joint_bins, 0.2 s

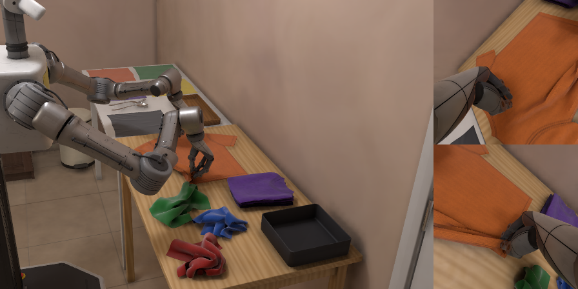R joints 53 29 -57 99 49 -94 66, 613 -55 818, -42 -2 -91, 91 5 -42, 0, tips 19 52 131, 26 62 136, 6 59 135, -11 53 131. L joints 38 41 -35 107 47 -96 43, 623 239 848, -35 4 -93, -93 11 36, 0, tips 18 -44 134, 25 -61 136, 7 -58 135, -11 -61 131. Torso joints 700. Base. Camera 180 -1642 1747, 28 85 -44, 95 -30 4

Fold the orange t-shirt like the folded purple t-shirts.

128 128 128 128 128 128 128 0 128 128 128 128 128 128 128 128 128 128 128 128 121 135 129 146 130 134 114 17 128 129 127 127 125 127 128 126 127 128 127 128 128 128 128 128
